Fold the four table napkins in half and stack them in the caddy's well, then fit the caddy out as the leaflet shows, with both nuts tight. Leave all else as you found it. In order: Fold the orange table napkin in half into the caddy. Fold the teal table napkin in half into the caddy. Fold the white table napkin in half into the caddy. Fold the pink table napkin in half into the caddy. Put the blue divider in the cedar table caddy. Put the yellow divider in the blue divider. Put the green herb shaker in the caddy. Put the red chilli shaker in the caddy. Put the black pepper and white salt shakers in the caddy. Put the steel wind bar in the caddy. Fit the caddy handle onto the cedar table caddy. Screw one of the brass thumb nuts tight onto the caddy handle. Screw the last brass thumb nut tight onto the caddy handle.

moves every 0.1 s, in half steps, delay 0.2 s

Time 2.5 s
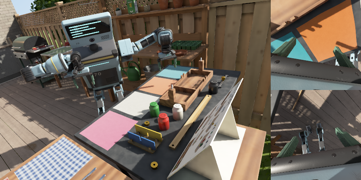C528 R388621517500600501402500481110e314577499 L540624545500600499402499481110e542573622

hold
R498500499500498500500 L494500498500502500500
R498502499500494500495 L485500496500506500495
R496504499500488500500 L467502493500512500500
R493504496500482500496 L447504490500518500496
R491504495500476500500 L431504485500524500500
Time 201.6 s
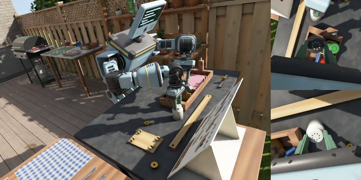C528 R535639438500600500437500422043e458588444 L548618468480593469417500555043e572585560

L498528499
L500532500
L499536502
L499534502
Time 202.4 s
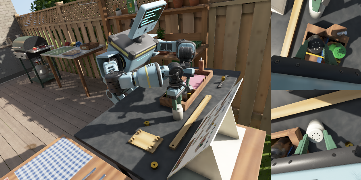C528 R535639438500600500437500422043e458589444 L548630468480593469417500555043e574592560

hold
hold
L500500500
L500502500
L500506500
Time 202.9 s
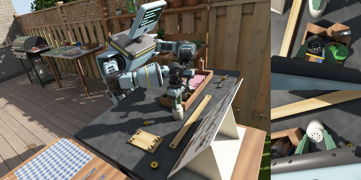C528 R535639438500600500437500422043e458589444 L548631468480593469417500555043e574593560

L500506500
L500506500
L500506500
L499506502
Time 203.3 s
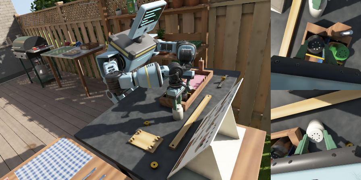C528 R535639438500600500437500422043e458589444 L548633468480593469417500555043e574593560

L500506500
L500508500
L500498500
hold
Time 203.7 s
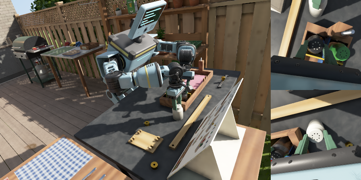C528 R535639438500600500437500422043e458589444 L548633468479593468417500555043e574594561

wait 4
L500500500
L500502500500500500515
hold
hold
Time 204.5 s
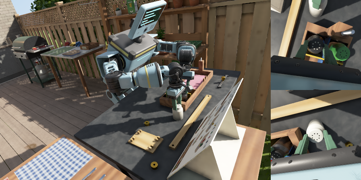C528 R535639438500600500437500422043e458589444 L548633468480593469417500555044e574594561

hold
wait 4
R500498500 L502496501
R500494500 L501492502
R500486500 L501484502
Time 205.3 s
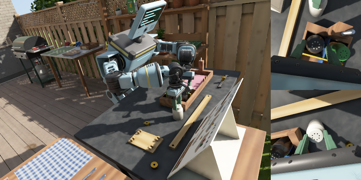C528 R535639438500600500437500422043e458589444 L548634468480593469417500555058e574594561

R500478500 L503476505
R499472502 L508472510499498502500
R501466502 L514472516502494501500
R501456502 L524472525502490501500
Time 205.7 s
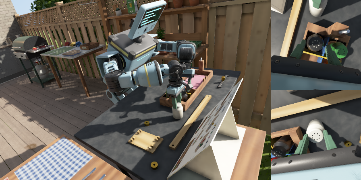C528 R535636438500600500437500422043e458588444 L548630469479593468417500555058e574592561

R501446502 L534472536502484501500
R503440505 L542476545502480499500
R503438505 L545478549502478499500e541482548
R506440508 L550482551504476499500
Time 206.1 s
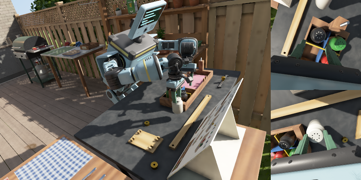C528 R535625438500600500437500422043e459583445 L555623476483593468411500545058e581589568

R508448515e514474508 L553486550506476500500
R515464523e518474509 L556492546506474500500
R521478531 L559496543508470500497
R527490538 L563502544511468499500
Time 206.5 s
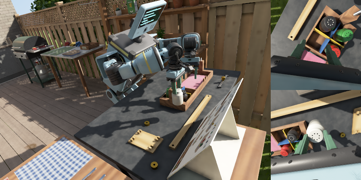C528 R537614441500600500437500422043e461579446 L565620485489594468405499531058e587587576

R530492543 L565502543509468498500
R530496543 L565506543508468500500
R530496543 L563506542510468501497
R532496544 L566506541511468499500e512492524
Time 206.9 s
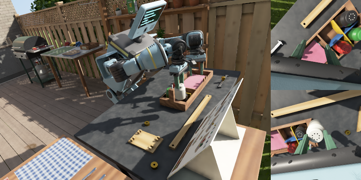C528 R543612450500600500437500422043e468576449 L580621496497596473400498504055e593586585

R529498545e529492514 L566504541511468499500e512488526
R529498545e529492514 L565506543510468501500e512492524
R529496545e529492516 L564508540510468501497e507496519
R527500547e529496516 L563512536510468503500e506500516
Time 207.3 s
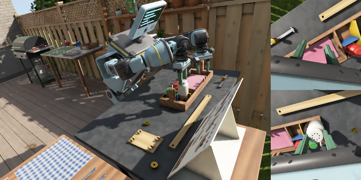C528 R549612458500600500437500422043e473576451 L593622503502598479401499483052e595585590

R525500546e527498516 L561514533510468503500
R522500548e525498515 L560516531508468502500
R522500548e524494517 L561516529507468504500
R522500548 L561518529509468505500
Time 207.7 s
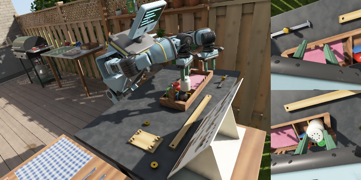C528 R555612470500600500437500422043e481575455 L608625511505599488410499457049e597584594

R520500547 L561518529509470505497
R519502545 L557518528507470504500
R516508540 L553522525507472504500
R513516528 L547528519506474502500
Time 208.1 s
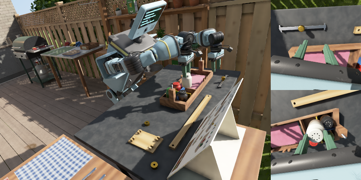C528 R560612480500600500437500422043e487574459 L621628517503600494422499438046e597586594

R509524519 L542530513506476502500
R505532512 L535528509503480503500
R502534507 L528526505501486502500
R501538502 L518520503502490501500
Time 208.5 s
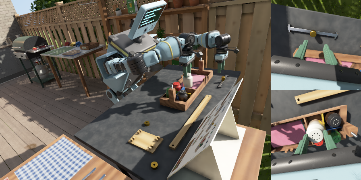C528 R562616484500600500437500422043e489575461 L629634520501600499433500426046e596588591

R502538501 L510514501
R500540500e498518493 L506508500500498500500
R500540500e495514495
R500538500 L501502498
